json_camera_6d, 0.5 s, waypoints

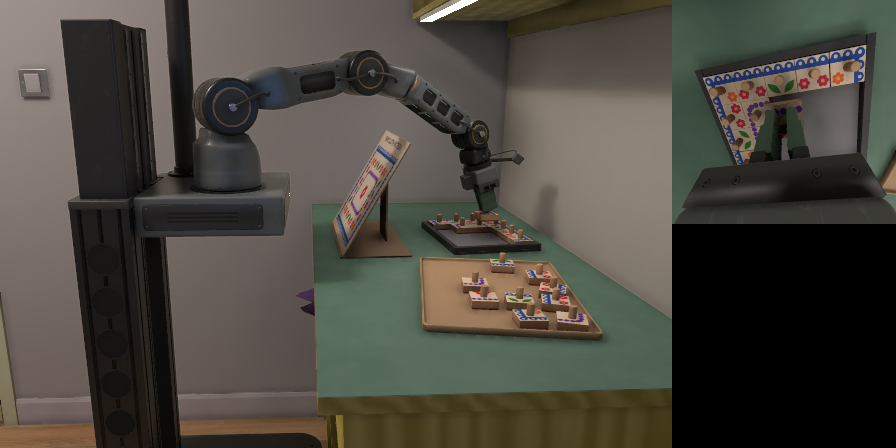R 389 -50 1495, 30 91 27, 15 24 -96, 11. Base. Camera 406, 0 -97 -24
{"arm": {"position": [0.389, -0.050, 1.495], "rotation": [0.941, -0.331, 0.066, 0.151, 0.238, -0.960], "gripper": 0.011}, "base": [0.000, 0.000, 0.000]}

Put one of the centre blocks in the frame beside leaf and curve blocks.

{"arm": {"position": [0.390, -0.039, 1.496], "rotation": [0.940, -0.334, 0.074, 0.160, 0.238, -0.958], "gripper": 0.000}, "base": [0.000, 0.000, 0.000]}
